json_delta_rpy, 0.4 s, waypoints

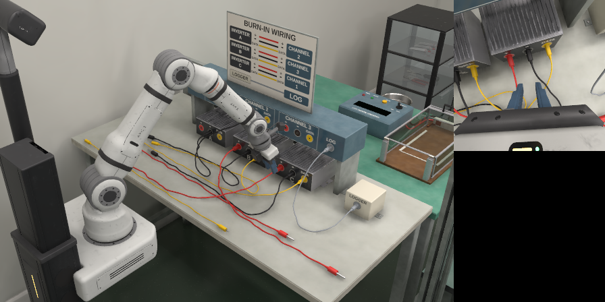R 643 -167 104, 36 -7 -93, -21 -98 -1, 25. Camera -623 -1156 1173, 61 59 -53, 69 -73 -1

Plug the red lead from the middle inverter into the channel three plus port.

{"arm": {"position": {"x": -76.8, "y": -103.0, "z": -3.1}, "rotation": {"roll": -0.1, "pitch": -1.0, "yaw": -25.3}}}
